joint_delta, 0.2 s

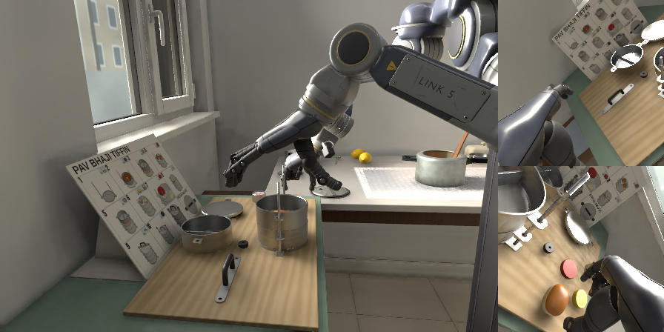R joints 50 74 -129 118 15 -79 88, 399 -209 89, 0 -28 -96, 100 0 0, 43, tips 15 7 125, 15 87 126, 6 43 74, -10 40 66, -21 39 60. L joints 89 58 -78 126 57 -81 16, 401 289 246, 0 0 -100, -99 17 0, 96, tips 15 36 106, 21 -130 107, 4 -131 108, -13 -131 104, -31 -125 83. Torso joints 633. Base. Camera 354 830 429, 18 -95 -25, -98 -18 -5

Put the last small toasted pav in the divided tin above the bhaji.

R498472476467469517509508t500494500i500505500m500500500r500500499l500500500 Lt500500500i500500499m500500500r500500501l501499500
